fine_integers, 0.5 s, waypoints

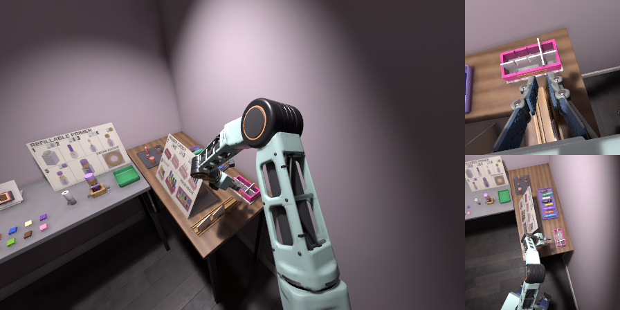R 601 66 153, 40 -49 -78, -78 -63 0, 20. Base. Head -5 35. Camera 8 127 761, 81 -7 -58, -8 -100 0
60071,6556,15337,24550,-11747,8703,1999,0,0,0,-840,6140

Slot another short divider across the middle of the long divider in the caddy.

54322,14544,13107,25107,-11846,8041,2000,-1,-4,0,-841,6140
